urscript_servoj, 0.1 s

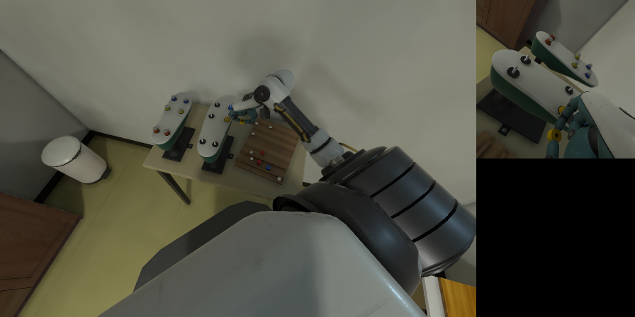R joints 5 37 110 57 -77 -27, 439 -315 203, 0 1 -100, 76 65 0, 7, tips 18 31 106, 18 62 108, 6 45 63, -10 42 56, -22 42 51. Torso joints 441. Base. Head -33 61. Camera 45 -41 785, 40 -26 -88, -54 -84 0
servoj([0.0812, 0.6461, 1.9190, 0.9919, -1.3469, -0.4720])
rq_move(236)
set_thumb([0.018, 0.031, 0.106])
set_index([0.018, 0.062, 0.108])
set_middle([0.006, 0.045, 0.063])
set_ring([-0.010, 0.042, 0.056])
set_little([-0.022, 0.042, 0.051])
set_torso([0.441])
set_base([0.000, 0.000, 0.0000])
set_head([-0.5756, 1.0668])

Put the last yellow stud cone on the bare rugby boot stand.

servoj([0.2760, 0.4404, 1.8214, 0.8314, -1.5138, -0.5143])
rq_move(255)
set_thumb([0.018, 0.036, 0.104])
set_index([0.019, 0.055, 0.105])
set_middle([0.006, 0.044, 0.063])
set_ring([-0.011, 0.041, 0.057])
set_base([0.000, 0.000, 0.0003])
